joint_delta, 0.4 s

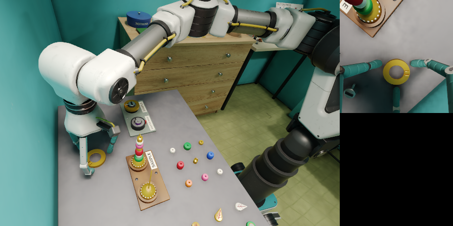R joints 97 15 -100 66 95 -81 30, 735 -66 14, 1 0 -100, 94 35 1, 69, tips 0 -41 199, 35 20 199, -35 20 199. Torso joints 285. Base. Camera 662 234 493, -28 -66 -70, -96 25 15

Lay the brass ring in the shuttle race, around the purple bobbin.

R497499500497498503499493t500505500i496498500m504498500 B500500500
